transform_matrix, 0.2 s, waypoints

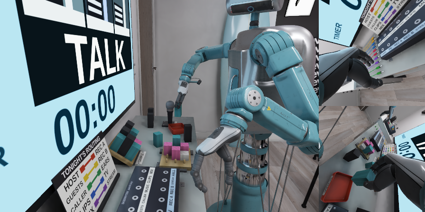R 383 -139 171, 30 -3 -95, 9 100 -1, 30, tips 15 24 124, 21 69 125, 4 68 125. L 266 541 165, -14 32 -94, -92 -40 0, 58, tips 15 -10 124, 21 -83 125, 4 -84 125. Base. Camera 344 987 482, 13 -95 -27, -99 -13 -1
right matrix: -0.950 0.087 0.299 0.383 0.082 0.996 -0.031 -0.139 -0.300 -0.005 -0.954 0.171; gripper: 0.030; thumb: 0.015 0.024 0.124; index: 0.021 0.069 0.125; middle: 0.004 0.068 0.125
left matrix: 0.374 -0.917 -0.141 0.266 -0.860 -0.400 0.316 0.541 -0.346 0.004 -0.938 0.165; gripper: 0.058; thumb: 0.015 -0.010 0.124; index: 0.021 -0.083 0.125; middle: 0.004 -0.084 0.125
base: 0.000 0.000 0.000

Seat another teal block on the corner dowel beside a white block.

right matrix: -0.950 0.070 0.303 0.391 0.067 0.998 -0.019 -0.085 -0.304 0.002 -0.953 0.173; gripper: 0.015; thumb: 0.017 0.054 0.114; index: 0.020 0.049 0.119; middle: 0.004 0.058 0.122
left matrix: 0.374 -0.917 -0.141 0.266 -0.861 -0.399 0.315 0.541 -0.345 0.003 -0.938 0.165; index: 0.021 -0.084 0.126
